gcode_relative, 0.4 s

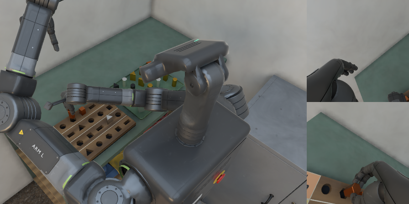R 549 41 91, 0 0 -100, 98 -19 0, 16, tips 15 32 124, 24 64 125, 6 62 125, -10 43 56, -22 42 51. L 565 51 454, 0 0 -100, -100 0 0, 96, tips 15 12 123, 21 -106 124, 4 -106 125, -13 -107 122, -28 -104 102. Base. Camera -172 323 992, 44 -49 -75, -69 -72 7

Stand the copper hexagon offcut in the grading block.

T1 G91 G1 X-0.3 Y-0.2 Z-25.1 A0.0 B0.0 C-0.3 S0.7
